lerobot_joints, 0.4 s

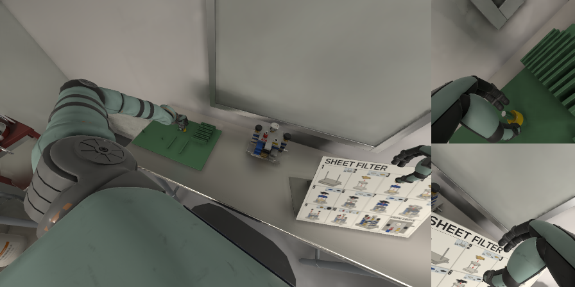R joints 95 87 -94 126 84 -67 88, 444 -268 337, 0 -1 -100, 100 1 0, 43, tips 12 12 104, 18 67 105, 3 67 106. L joints 43 79 -86 85 37 -25 88, 439 505 54, 0 0 -100, -96 -27 0, 32, tips 13 -17 104, 18 -61 105, 4 -62 105. Torso joints 439. Base. Head 33 54. Camera 55 41 673, 50 32 -81, 54 -84 0
{"right_j1.pos": 94.8, "right_j2.pos": 86.9, "right_j3.pos": -93.9, "right_j4.pos": 125.9, "right_j5.pos": 84.0, "right_j6.pos": -67.4, "right_j7.pos": 87.7, "right_grip.pos": 53, "right_thumb_x.pos": 12.4, "right_thumb_y.pos": 11.5, "right_thumb_z.pos": 104.2, "right_index_x.pos": 17.7, "right_index_y.pos": 66.8, "right_index_z.pos": 104.9, "right_middle_x.pos": 3.1, "right_middle_y.pos": 66.8, "right_middle_z.pos": 105.6, "left_j1.pos": 43.0, "left_j2.pos": 79.2, "left_j3.pos": -86.1, "left_j4.pos": 84.8, "left_j5.pos": 37.4, "left_j6.pos": -24.5, "left_j7.pos": 88.2, "left_grip.pos": 40, "left_thumb_x.pos": 12.5, "left_thumb_y.pos": -17.1, "left_thumb_z.pos": 104.1, "left_index_x.pos": 17.8, "left_index_y.pos": -61.5, "left_index_z.pos": 105.2, "left_middle_x.pos": 3.5, "left_middle_y.pos": -61.9, "left_middle_z.pos": 104.8, "t1.pos": 439.5, "forward.pos": 0.0, "left.pos": 0.0, "turn_left.pos": 0.0, "pan.pos": 32.6, "tilt.pos": 53.5}

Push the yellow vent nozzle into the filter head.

{"right_j1.pos": 94.8, "right_j2.pos": 86.9, "right_j3.pos": -93.9, "right_j4.pos": 125.9, "right_j5.pos": 84.0, "right_j6.pos": -67.4, "right_j7.pos": 87.7, "right_grip.pos": 53, "right_thumb_x.pos": 12.6, "right_thumb_y.pos": 11.2, "right_thumb_z.pos": 104.2, "right_index_x.pos": 17.8, "right_index_y.pos": 66.8, "right_index_z.pos": 104.9, "right_middle_x.pos": 2.6, "right_middle_y.pos": 67.4, "right_middle_z.pos": 105.5, "left_j1.pos": 40.9, "left_j2.pos": 76.7, "left_j3.pos": -84.9, "left_j4.pos": 81.9, "left_j5.pos": 35.2, "left_j6.pos": -23.5, "left_j7.pos": 88.9, "left_grip.pos": 39, "left_thumb_x.pos": 12.7, "left_thumb_y.pos": -17.0, "left_thumb_z.pos": 104.1, "left_index_x.pos": 17.7, "left_index_y.pos": -61.2, "left_index_z.pos": 105.0, "left_middle_x.pos": 3.5, "left_middle_y.pos": -61.6, "left_middle_z.pos": 104.6, "t1.pos": 439.5, "forward.pos": 0.0, "left.pos": 0.0, "turn_left.pos": 0.0, "pan.pos": 32.5, "tilt.pos": 53.5}
